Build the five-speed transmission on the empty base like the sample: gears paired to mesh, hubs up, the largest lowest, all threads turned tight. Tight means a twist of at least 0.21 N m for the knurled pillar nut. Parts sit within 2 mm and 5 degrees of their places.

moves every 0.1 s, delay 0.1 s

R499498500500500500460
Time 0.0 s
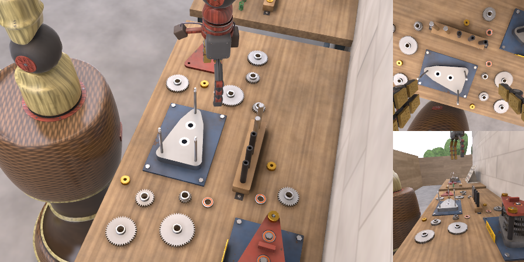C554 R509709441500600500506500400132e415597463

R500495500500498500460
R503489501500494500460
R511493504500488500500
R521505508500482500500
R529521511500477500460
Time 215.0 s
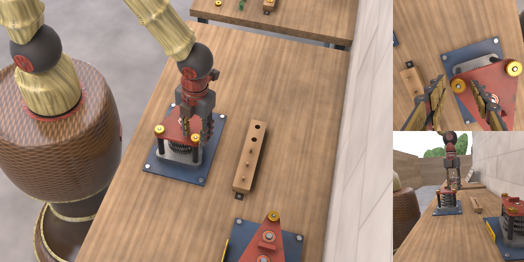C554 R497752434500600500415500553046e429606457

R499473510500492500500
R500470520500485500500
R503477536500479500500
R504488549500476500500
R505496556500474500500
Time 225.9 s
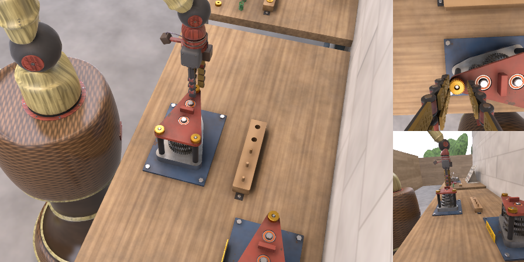C554 R498752477500600501472501404032e428606470

R495498504
R478498512
R470498514e485493505
R474499505
R486499496
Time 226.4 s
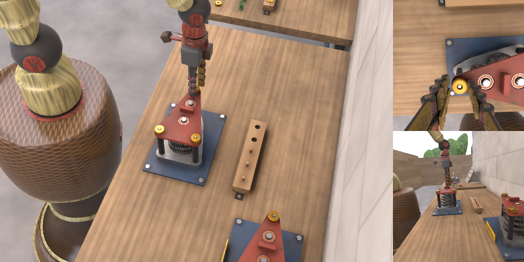C554 R495752479500600500472500404032e425605471

R504500490
R520499489
R528499487
R527498488
R513498496
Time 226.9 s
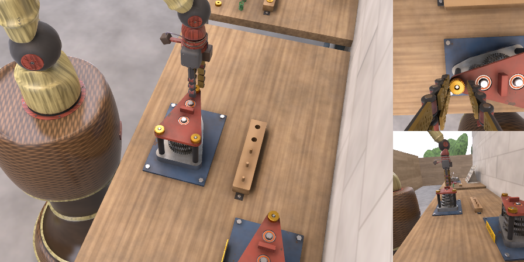C554 R498752477500600501472501404032e428605470

R496498505
R478498512
R470498514
R473498505
R485499496
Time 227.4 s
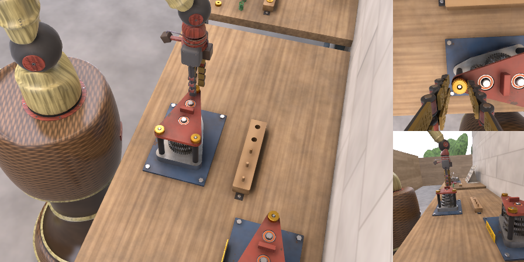C554 R495752479500600500472500404031e425604471

R504499490
R520499489
R529499487
R527499488
R513499496
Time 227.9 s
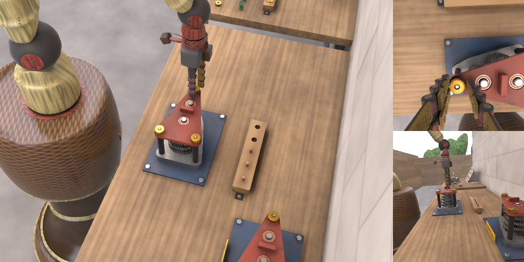C554 R498752477500600501472501404032e428605470

R495498505
R478498512
R470498514
R474499505
R485499496
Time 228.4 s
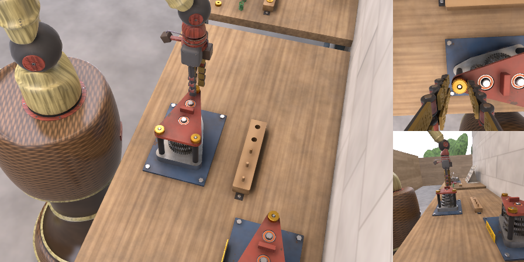C554 R495752479500600500472500404031e425604471

R504499490
R518499490
R516499491
R506499494
hold
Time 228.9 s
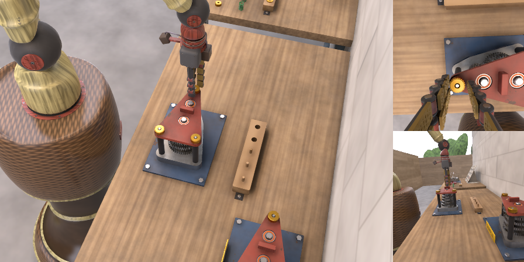C554 R496752477500600501472501404031e427605471

R498498497
R500498496
R511498493
R520498491
R514498496
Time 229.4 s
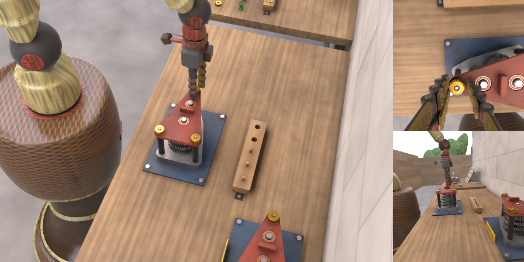C554 R498752477500600501472501404032e428605470

R497499504
R479499512
R469498514
R473498505
R485498496
